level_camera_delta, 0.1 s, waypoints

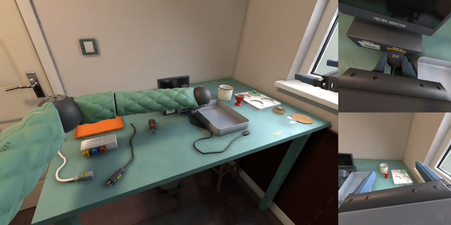R 509 161 554, -16 7 98, 92 -35 18, 110. L 76 435 742, -26 71 66, 93 0 36, 38. Camera 459, 0 52 86, 100 0 0

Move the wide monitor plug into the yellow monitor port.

R500500499500500500500 L501500498500500499516
